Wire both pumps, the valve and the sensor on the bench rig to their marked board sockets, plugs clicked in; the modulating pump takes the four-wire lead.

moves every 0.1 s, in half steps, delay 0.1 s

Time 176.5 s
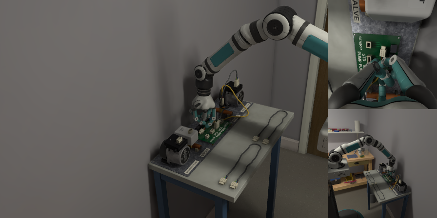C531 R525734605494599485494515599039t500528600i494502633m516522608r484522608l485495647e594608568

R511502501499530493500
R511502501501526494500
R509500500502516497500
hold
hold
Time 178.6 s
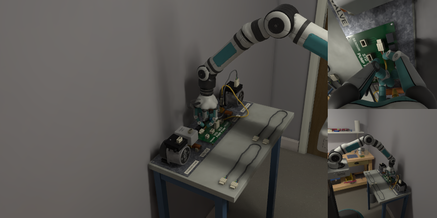C531 R528735609492599490528512595039t500528600i513496647m516522608r484522608l487496647e595606569

R506504510506510506500
R505506503505506503500
R504508500
R505510498
R508510498
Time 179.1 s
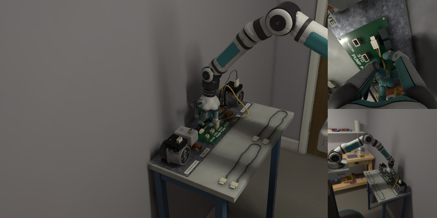C531 R529737612487599496535509593039t500528600i513496647m516522608r484522608l487496647e596604569

R506506497
R504502497
R504500497
hold
hold
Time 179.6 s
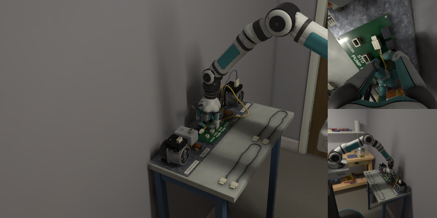C531 R530739611487599496535509593039t500528600i514496647m516522608r484522608l487496647e596605569

hold
R497498494497496501500
R491498488495492502500
R488500484494488503500
R488500480493486505500
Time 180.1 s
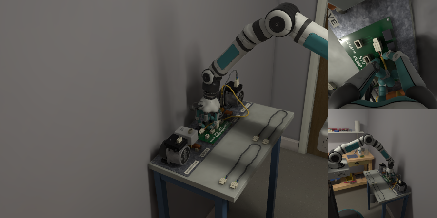C531 R529739610487599493532510594039t500528600i514496647m516522608r484522608l487496647e596606569

R488500477494488503500
R485498478495490502500i500499500
R483498477495496502500
R486498476495502502500
R488498477495508502500
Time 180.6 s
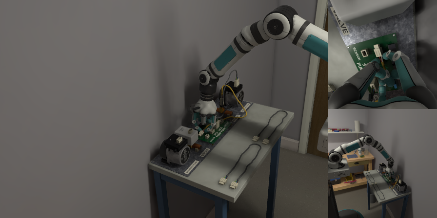C531 R524739603486598487523517596039t500528600i514496647m516522608r484522608l487496647e594607568

R488498480492512502500
R490500481490520506500
R491500483488526509500
R492500489490526510500l501499500
R497504489490524510500
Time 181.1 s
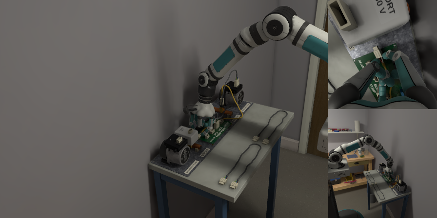C531 R520739598479596482536525590039t500528600i514495647m516522608r485523608l486496647e593607567

R499508490490522510500
R501512489491520511500l499500500
hold
R507518488494510506500
hold
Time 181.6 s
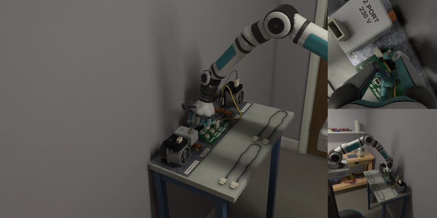C531 R518737598472594481546531583040t500528600i514495647m516522608r487526609l487495646e594606568

R508516486
Rl501500500
hold
R506516485494506506500
R502510488495504502500
R499502490496500495500l500500501
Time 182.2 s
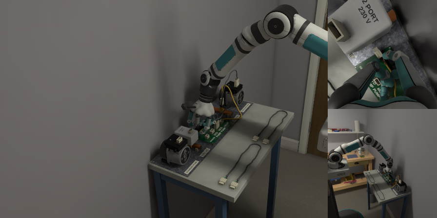C531 R518738598473594481547531583040t500528600i514495647m516522608r487526609l487496646e594607568

R496494495498498492500
R496486503503498490500
R498486503505500491500l500500499
R502490501503500495500l500500499
R503494499502500497500
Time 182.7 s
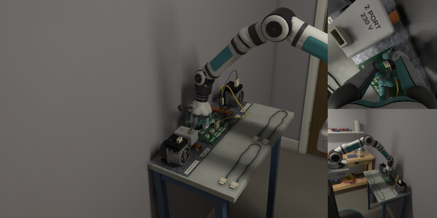C531 R517736597482596481547526584039t500528600i513495647m516522608r484522608l487496647e592608566

hold
R502498501
hold
hold
hold
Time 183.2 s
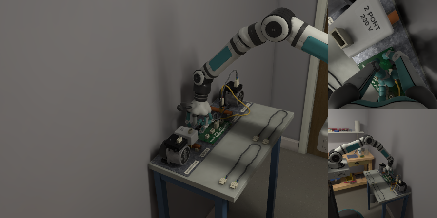C531 R517736597483597482548524585039t500528600i513495647m516522608r484522608l487496646e592608566

R504492505501490503500
R506488510504478505500
R507488513507472504500
R505490512507468504500
R503490511506468506500
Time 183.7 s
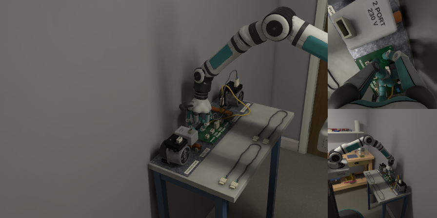C531 R518734600484597482532522592039t500528600i513495647m516522608r484522608l487496646e592608567

R506492510506468506500
R508492511507468504500
R508494511507468504500
R508494511506468506500
R508494511506468506500
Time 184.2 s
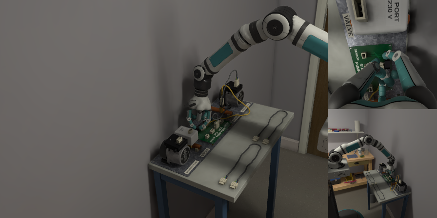C531 R519733603485597483501517599039t500528600i513495647m516522608r484522608l487496646e593607567

R508496511507468504500
R509498512507468504500
R509498512507468504500
R509498512507468504500
R508498511505468503500
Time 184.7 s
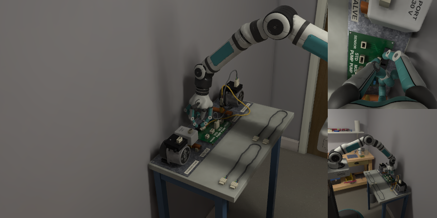C531 R520732606486598485471510595039t500528600i513495647m516522608r484522608l487495646e594607568

R508498511505468503500
R508498511505468503500
R510498510505468503500
R510498510505468503500
R509498512505468503500
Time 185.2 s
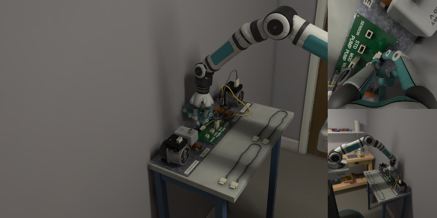C531 R522733609488598486443505582039t500528600i513495647m516522608r484522608l487495646e594608569

R510500515505470503500
R512500520505476503500
R513502526503486502500
R515502527
R511502518
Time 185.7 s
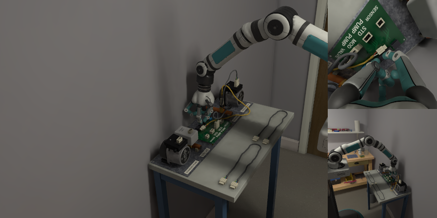C531 R525733614489599487427500568039t500528600i513495647m516522608r484522608l487495646e595609571

hold
R503498502
hold
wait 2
Ri487504492l498500500
hold
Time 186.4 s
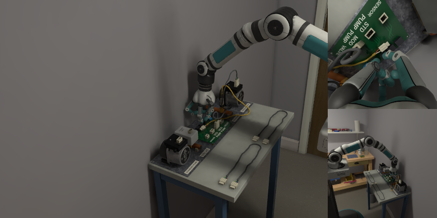C531 R525733616489599487427500568039t500528600i513496647m516522608r484522608l487495646e596610573

Ri487504492
Ri488504491
hold
hold
hold
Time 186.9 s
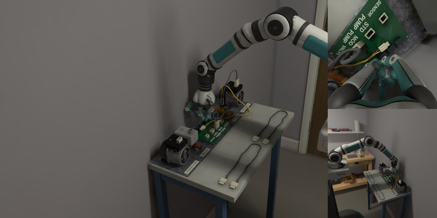C531 R525733616489599487427500568039t500528600i495502635m516522608r484522608l484495647e596610573

hold
hold
R501502498499504502500
R499508497499508502500
R499512497
R499514497
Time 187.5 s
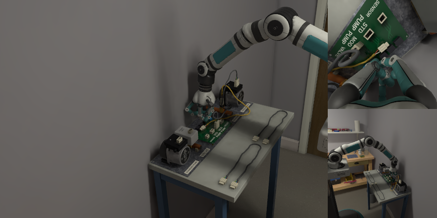C531 R525734616488598487429500570039t500528600i494502633m516522608r484522608l484495647e596610573

R501514498
R503512499
R503508499
R503504499
R506502497500496500500
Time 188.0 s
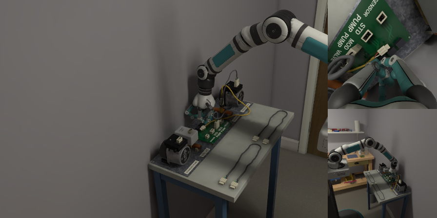C531 R525738615488598487429500571039t500528600i494502633m516522608r484522608l484495647e595613573

R508500493500488500500
R508498493500482500500
R506496490500480500500
R502498485500478500500
R496498482500476500500
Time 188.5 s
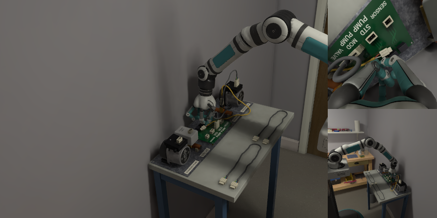C531 R526739614489598486421500562039t500528600i493502633m516522608r484522608l484495647e595612573

R493498480499478502500
R491496479496482503500
R489496478496486503500
R489496478496490503500
R489496478496494503500
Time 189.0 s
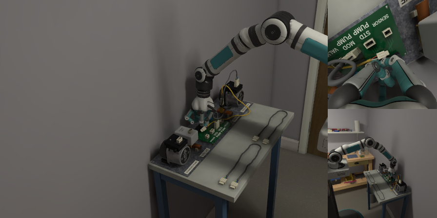C531 R524738608491598482411500546039t500528600i493502633m516522608r484522608l484495647e593613571

R488496477495498502500
R488498477495502502500
R489498478496504503500l501500500
R493498480495508504500l501499500
R493496484495510504500
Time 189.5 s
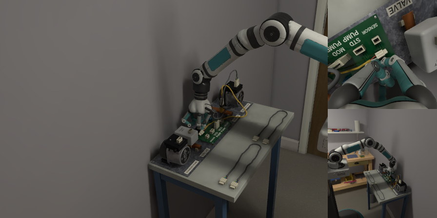C531 R520738602490597479411500545039t500528600i493502633m516522608r484522608l484495647e591613569

R496496491l502499499
R498498495500504500500l502500499
Rl502501499
Rl502502499
Rl501502499
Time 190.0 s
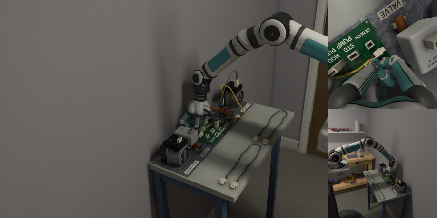C531 R518738599487597478413500550039t500528600i493502633m516522608r484522608l485494647e591613568

Rl500502500
Rl500501500
Rl499500500
hold
R503498502
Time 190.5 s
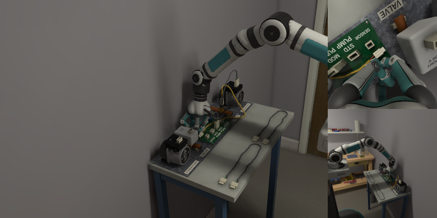C531 R518738599487597478413500550039t500528600i493502633m516522608r484522608l485496647e591613568

R507496508501502498500
R511496513503502499500
R512498516503502499500
R512498516504504497500
R512498516504508497500
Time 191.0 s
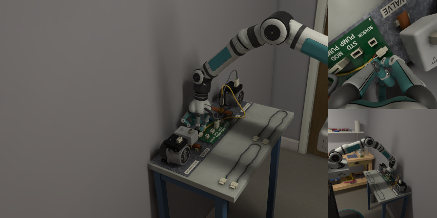C531 R520738602488597479414500551039t500528600i493502633m516522608r484522608l484495646e592612569

R510498515505508498500
R511498513505508498500
R509498512504510497500
R507496513504510497500
R503494511504510497500
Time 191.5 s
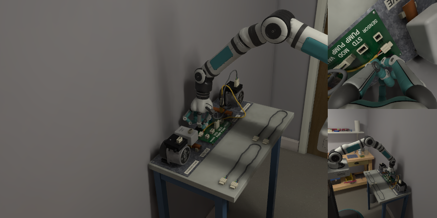C531 R522738606488598484418500558039t500528600i493502633m516522608r484522608l484495646e593611570

R502490508504510497500
R501486507504514497500
R500482504504518497500
R501482503502522497500
R506486501500528496500
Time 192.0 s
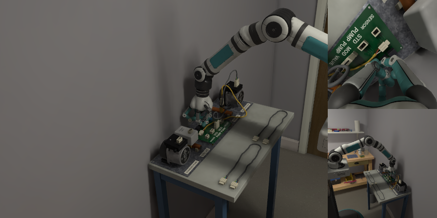C531 R522735608489599489426500567039t500528600i493502633m516522608r484522608l484495646e593609569

R511492501499530497500
R510494503499530497500
R508494502497530496500
R509494500497532498500
R509496500497532498500
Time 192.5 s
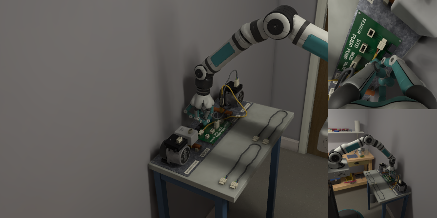C531 R523733609490599491447503585039t500528600i493502633m516522608r484522608l484495646e594607568

R511496501497530498500
R510498503497530496500
R508498502497530496500
R509498500499530497500
R509498500498532499500
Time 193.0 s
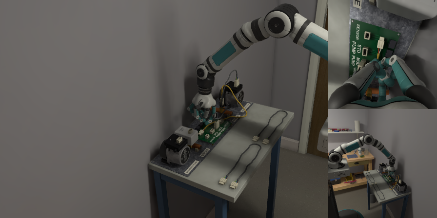C531 R525733609490599491475506597039t500528600i493502633m516522608r484522608l484495646e595606568

R509498500497532498500
R509498500497532496500l501499500
R509500500497530496500
R510500499497530496500
R510502499497532496500
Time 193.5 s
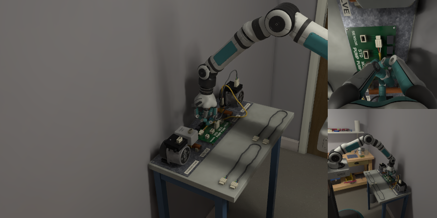C531 R527734610490599491504509600039t500528600i493502633m516522608r484522608l484496647e596605569

R510502499499532497500
R510502499499528497500
R505500498500518500500
R504500497500506500500
hold
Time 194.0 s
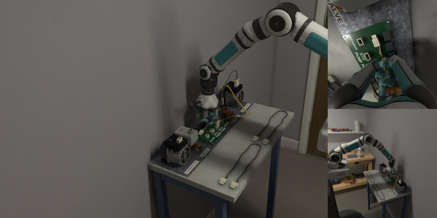C531 R528734611490599492528511595039t500528600i493503633m516522608r484522608l485496646e596605569

hold
Ri504498505l502499500
Ri512496509
Ri512496509
Ri513495509
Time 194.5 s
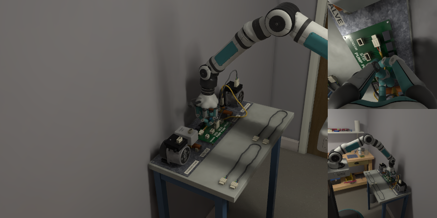C531 R528734610490599492529511595039t500528600i497502636m516522608r484522608l485496647e596605569

Ri512496507
hold
hold
hold
hold
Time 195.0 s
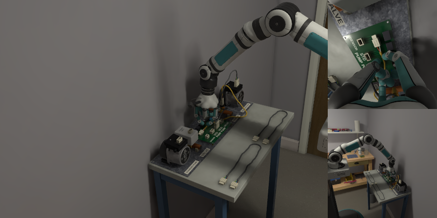C531 R528734610490599492529511595039t500528600i513496646m516522608r484522608l487497646e596605569

R498502492503496499500
R494504485501492498500
R493508484501490498500
R494508485501492498500
R498510487
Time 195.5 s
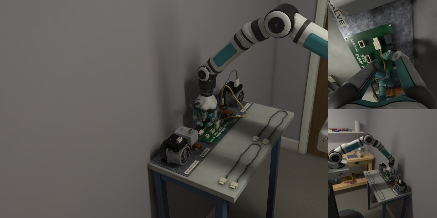C531 R527735609492599492524510596039t500528600i513496647m516522608r484522608l487497646e595606568

R500512491500498500500
R504512493
R506512494
R504510493
R502508492
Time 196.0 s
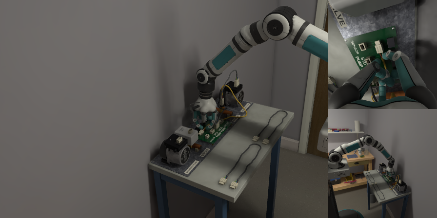C531 R527738607493599491522511597039t500528600i513496647m516522608r484522608l487498646e594608568

R500506488502498501500
R496506482
R492504477502496501500
R487502474502496501500i500499500
R486500476i501498500
